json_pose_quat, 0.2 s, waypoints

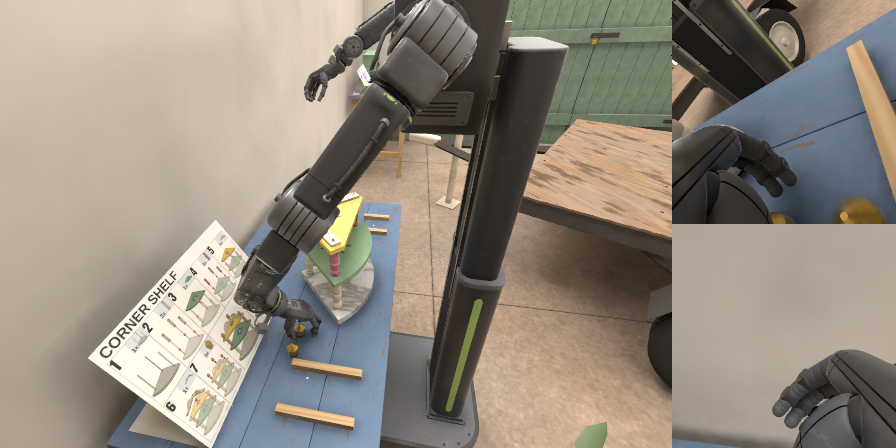R 421 -380 471, 14 52 -85, 96 -26 0, 30, tips 13 18 104, 17 61 105, 3 60 105, -10 61 102, -24 62 92. L 317 228 26, 0 0 -100, 88 47 0, 40, tips 12 -13 104, 20 -65 106, 5 -66 105, -8 -34 55, -18 -33 49. Base. Camera 87 742 729, 20 -81 -55, -98 -21 -4
{"right": {"position": [0.421, -0.380, 0.471], "rotation": [0.169, -0.763, -0.583, -0.221], "gripper": 0.030, "thumb": [0.013, 0.018, 0.104], "index": [0.017, 0.061, 0.105], "middle": [0.003, 0.060, 0.105], "ring": [-0.010, 0.061, 0.102], "little": [-0.024, 0.062, 0.092]}, "left": {"position": [0.317, 0.228, 0.026], "rotation": [0.001, -0.516, -0.857, 0.002], "gripper": 0.040, "thumb": [0.012, -0.013, 0.104], "index": [0.020, -0.065, 0.106], "middle": [0.005, -0.066, 0.105], "ring": [-0.008, -0.034, 0.055], "little": [-0.018, -0.033, 0.049]}, "base": [0.000, 0.000, 0.000]}

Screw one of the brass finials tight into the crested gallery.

{"right": {"rotation": [0.168, -0.764, -0.583, -0.220], "gripper": 0.031, "ring": [-0.010, 0.060, 0.102]}, "left": {"position": [0.318, 0.226, 0.026], "index": [0.021, -0.066, 0.105]}}
